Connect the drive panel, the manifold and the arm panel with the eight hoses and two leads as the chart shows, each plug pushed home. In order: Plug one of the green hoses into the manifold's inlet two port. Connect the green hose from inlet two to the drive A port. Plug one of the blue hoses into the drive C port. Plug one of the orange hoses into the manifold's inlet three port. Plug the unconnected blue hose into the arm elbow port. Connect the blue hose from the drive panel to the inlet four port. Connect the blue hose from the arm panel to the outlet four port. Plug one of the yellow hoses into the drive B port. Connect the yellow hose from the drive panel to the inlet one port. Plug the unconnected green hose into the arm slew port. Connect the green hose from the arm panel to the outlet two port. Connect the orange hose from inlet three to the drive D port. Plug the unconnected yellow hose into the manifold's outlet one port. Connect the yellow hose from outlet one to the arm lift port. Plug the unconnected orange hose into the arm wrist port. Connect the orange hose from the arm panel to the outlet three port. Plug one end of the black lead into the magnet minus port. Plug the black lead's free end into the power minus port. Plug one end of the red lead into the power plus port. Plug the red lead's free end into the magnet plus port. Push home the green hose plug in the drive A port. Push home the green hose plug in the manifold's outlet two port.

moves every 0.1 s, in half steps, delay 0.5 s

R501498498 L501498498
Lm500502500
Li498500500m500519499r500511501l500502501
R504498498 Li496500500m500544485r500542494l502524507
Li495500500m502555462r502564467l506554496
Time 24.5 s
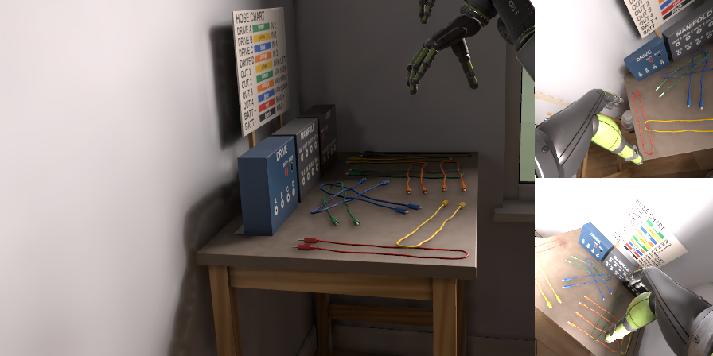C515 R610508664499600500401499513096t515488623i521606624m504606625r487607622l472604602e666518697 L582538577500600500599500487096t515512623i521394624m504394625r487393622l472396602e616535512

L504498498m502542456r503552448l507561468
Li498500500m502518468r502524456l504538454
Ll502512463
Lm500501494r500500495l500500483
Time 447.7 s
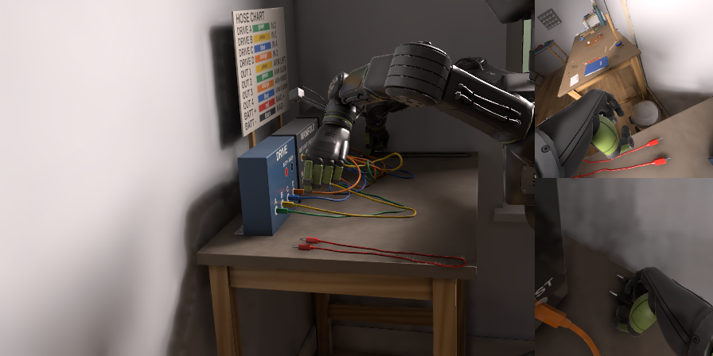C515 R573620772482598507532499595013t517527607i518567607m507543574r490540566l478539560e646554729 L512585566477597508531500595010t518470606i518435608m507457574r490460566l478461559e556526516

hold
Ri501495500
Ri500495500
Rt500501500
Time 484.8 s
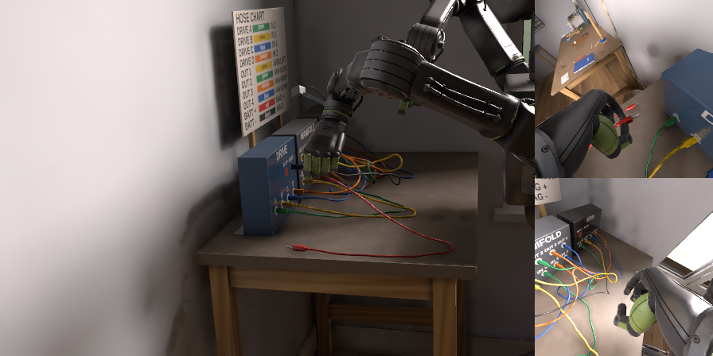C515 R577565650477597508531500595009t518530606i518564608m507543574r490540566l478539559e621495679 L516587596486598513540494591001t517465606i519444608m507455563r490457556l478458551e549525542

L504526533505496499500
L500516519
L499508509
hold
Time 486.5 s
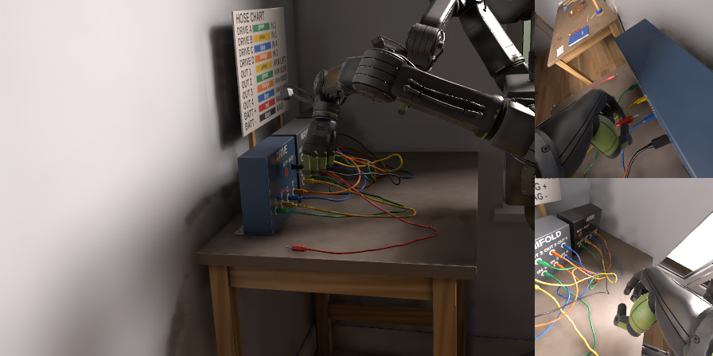C515 R577565650477597507531500595009t518530606i518564608m507543574r490540566l478539559e621496679 L515594628490597523526481595001t517465606i519444608m507455563r490457556l478458551e550531570

L495498501
hold
hold
L500498500
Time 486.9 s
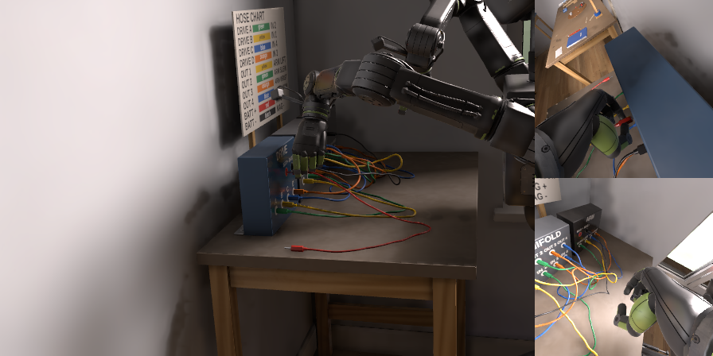C515 R577565650477597507531500595009t518530606i518564608m507543574r490540566l478539559e621496679 L510594630489597522526481595001t517465606i519444608m507455563r490457556l478458551e550533574

hold
L500498500
L497498501
L494496503
L492498502
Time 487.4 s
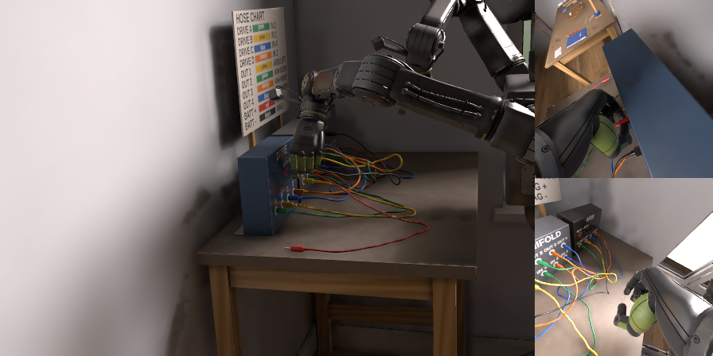C515 R577565650477597507531500595009t518530606i518564608m507543574r490540566l478539559e621496679 L509594630489597523526481595001t517465606i519444608m507455563r490457556l478458551e550534575

L492498502
L492498502
L489498503
L488498505
L486498504
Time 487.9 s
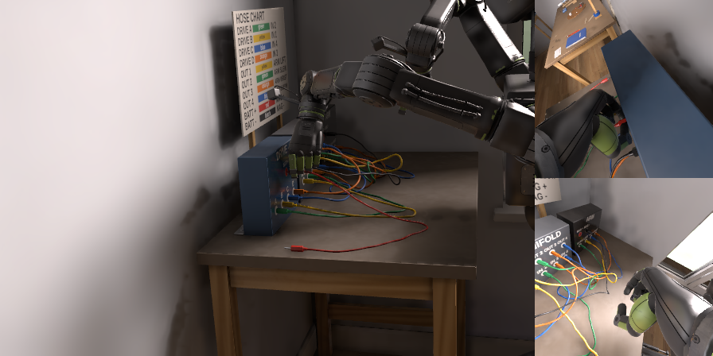C515 R577565650477597507531500595009t518530606i518564608m507543574r490540566l478539559e621496679 L508593630489597523526481595001t517465606i519444608m507455563r490457556l478458551e550534575

hold
hold
Lt505486493i503514491
hold
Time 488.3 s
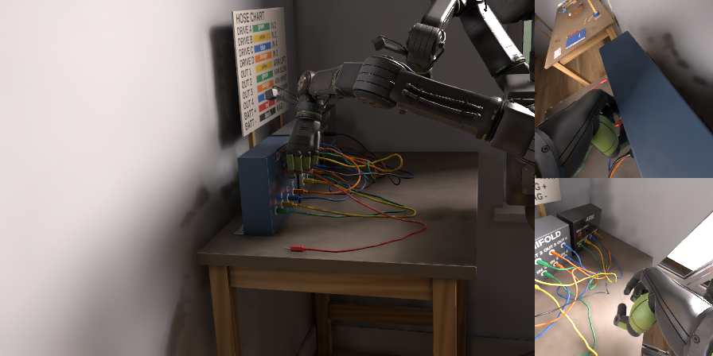C515 R577565650477597508531500595009t518530606i518564608m507543574r490540566l478539559e621496679 L507594631489597522526481595001t516465606i519444608m507455563r490457556l478458551e551535576

hold
hold
hold
L492498502
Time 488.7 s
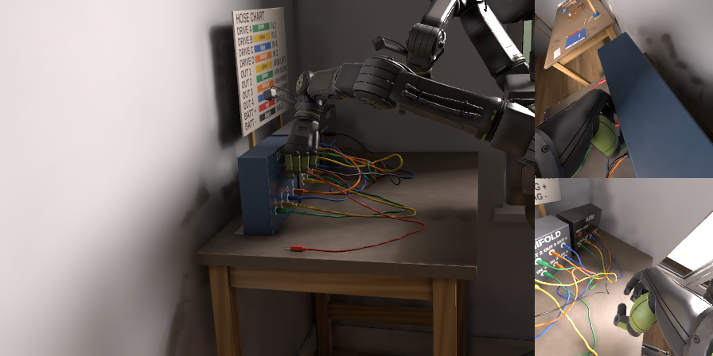C515 R577565650477597508531500595009t518530606i518564608m507543574r490540566l478539559e621496679 L506594631489597522526481595001t516465606i519444608m507455563r490457556l478458551e551536577

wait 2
L498498499
L506498497
hold
L504496498
hold
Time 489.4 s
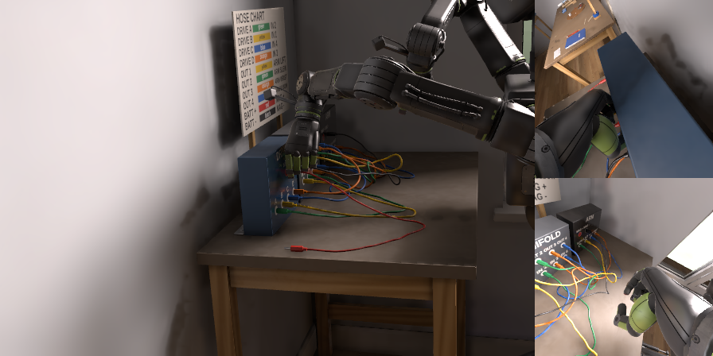C515 R578565650477597508531500595009t518530606i518564608m507543574r490540566l478539559e621496679 L506594631489597522526481595001t517465606i519444608m507455563r490457556l478458551e551536577

hold
L501498498502500501500t502489494i502511493
L501498498501498503500t501496498i501504498
L501496498501498503500t500501500i499499500
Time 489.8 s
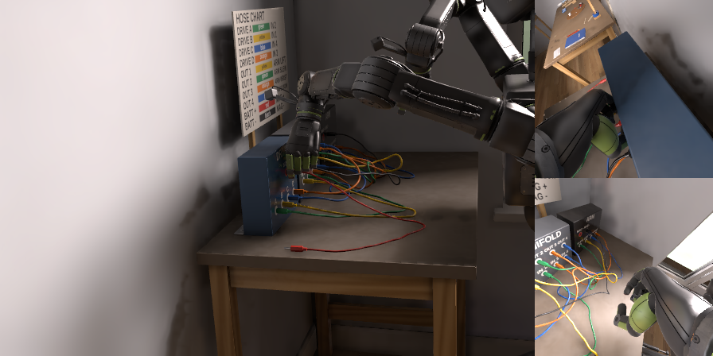C515 R577565650477597507531500595009t518530606i518564608m507543574r490540566l478539559e621496679 L506594631489597523526481595001t518466606i519444608m507455563r490457556l478458551e551535576

Lt500503500i499497500
L501496498t500505500i499496499
L501494498499502497500t500506501i499493499m500501505r500502504l500501504
L502486497t499503500m500502507r500501503l500501503
L508482495498500499500t499499500i499497500m500502507r500502507l501502506
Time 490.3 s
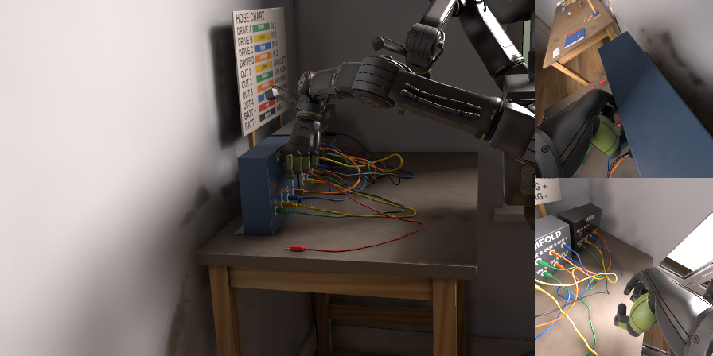C515 R577565650477597507531500595009t518530606i518564608m507543574r490540566l478539559e621496679 L507594631488597523526481595002t519466606i520444608m507455563r490457556l478458551e550535576

L525474489495500504500m499500506r500501504l500500503
L544470484491504507500m499500505l500500503
L561470480487506511500r500500502l500500502
L568476480486504512500m500500502r500500502
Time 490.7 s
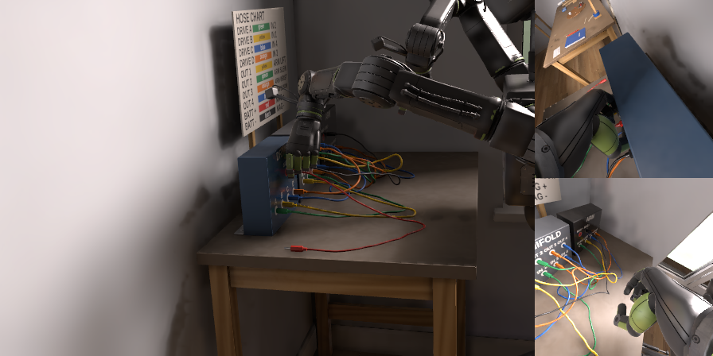C515 R577565650477597507531500595009t518530606i518564608m507543574r490540566l478539559e621496679 L506593631488597523526481595009t519471607i518439607m507455563r490458556l478459551e551535576

L553482485488502509500r500500502
L531490491494502503500r500500502l501500501
L515496495r500500502
hold
